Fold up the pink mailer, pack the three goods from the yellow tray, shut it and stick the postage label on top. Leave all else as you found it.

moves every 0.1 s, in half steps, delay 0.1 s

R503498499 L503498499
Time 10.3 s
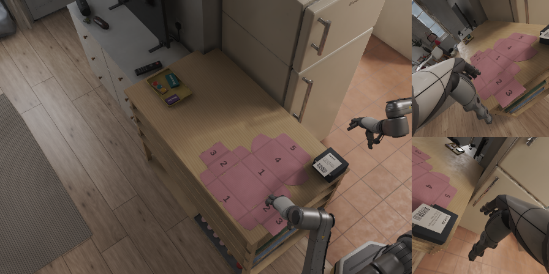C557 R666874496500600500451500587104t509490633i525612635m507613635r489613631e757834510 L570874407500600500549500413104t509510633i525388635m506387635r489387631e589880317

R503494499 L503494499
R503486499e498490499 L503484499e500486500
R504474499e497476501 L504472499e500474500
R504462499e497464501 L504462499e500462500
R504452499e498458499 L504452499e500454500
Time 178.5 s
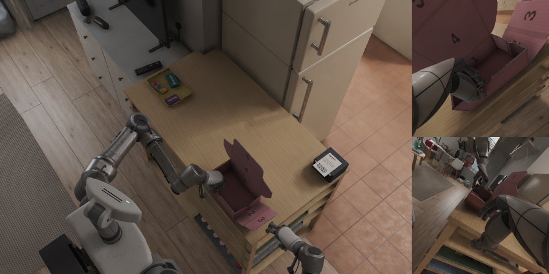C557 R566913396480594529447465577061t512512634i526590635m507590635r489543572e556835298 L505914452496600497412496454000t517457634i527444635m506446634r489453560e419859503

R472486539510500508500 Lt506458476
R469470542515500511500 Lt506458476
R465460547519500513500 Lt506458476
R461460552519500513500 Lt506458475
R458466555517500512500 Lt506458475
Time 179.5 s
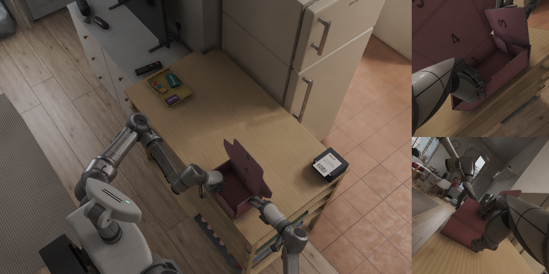C557 R547901424464578551455437564061t512512634i526590636m507590636r489543572e557846307 L505914452496600497412496454000t517457634i527444635m506446634r489453560e419859503

R466514545500500500500 Lt506458475
R471520541495500496500 Lt506458476
R475526536489500490500i501504500 Lt506458476
R480528529484500486500m500500501 Lt506458476
R485530520478500484500i500503500 Lt506458475
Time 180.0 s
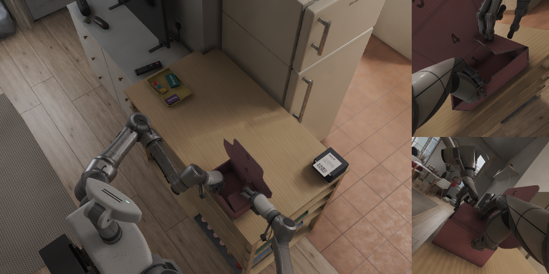C557 R539906435466580550454440565060t512512634i526588635m507589635r489543572e557851317 L505914452496600497412496454000t517457634i527444635m506446634r489453560e419859503

R489526513474500483500i499500500m500501501 Lt506458475
R494518506476500483500i500499500 Lt506458476
R497510503i500499500 Lt506458476
Lt506458476
R500502500498500499500 Lt506458475
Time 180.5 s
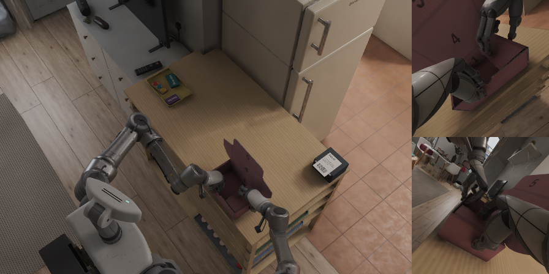C557 R537912438476591534448459574062t512511634i526590635m507590635r489543572e559841325 L505914452496600497411496454000t517457634i527444635m506446634r489453560e419859503

Lt506458475
Lt506458476
R497500501499500497500t500502500i500497500 Lt506458476
R494504504490500492500t501505500i500495500 Lt506458476
R491506508483500488500t500501500i500495500 Lt506458475
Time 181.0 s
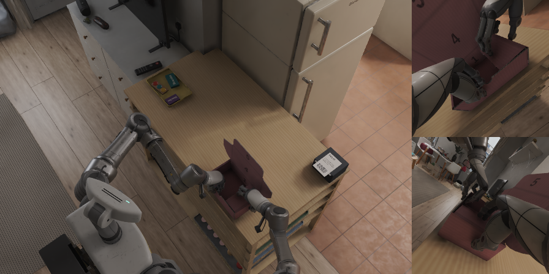C557 R538912437477592533447460575062t512512634i526590635m507590635r489543572e559841326 L505914452496600497412496454000t517457634i527444635m506446634r489453560e419859503

R493506508481500487500t500508500i500497500m500496500r500500499 Lt506458475
R496506505479500487500t500509499r500500498 Lt506458476
R497508501479500487500t501510499m500496499 Lt506458476
R497508501479500487500t500509499i500498500m500497499r500501498 Lt506458476
R497508501480500485500t500508500i500497500m500496500 Lt506458476
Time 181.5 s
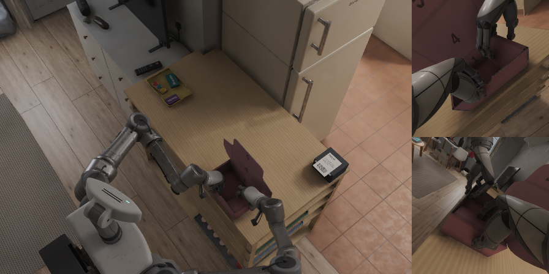C557 R537914438488598517444480580055t513515634i526585635m507587635r489543570e559827336 L505914452496600497412496454000t517457634i527444635m506446634r489453560e419859503

R497506503480500485500t500506500i500496500m500496500 Lt506458475
R497506501479500487500t500506500m500496500r500500499 Lt506458475
R499508502479500487500t500507500i500497500m500496500 Lt506458475
R500508500482500485500t499507499i500497500 Lt506458476
R500506500482500485500t499507499i500497500m500497500 Lt506458476
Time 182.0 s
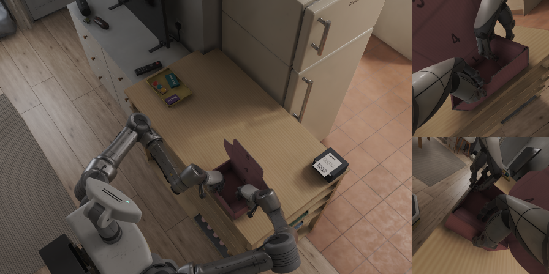C557 R538916437501600498443502582046t514520634i526582635m507583635r489544568e555813351 L505914452496600497412496454000t517457634i527444635m506446634r489453560e419859503

R500506500479500487500t499508498i499496499m500496499 Lt506458476
R502504501481500487500t499508499i499495499m500495499 Lt506458475
R503500499t499508499i499495499m500495499r500500499 Lt506458475
R503498497497500497500t498509499 Lt506458475
R504498495t498510498i500495499m500495499 Lt506458476
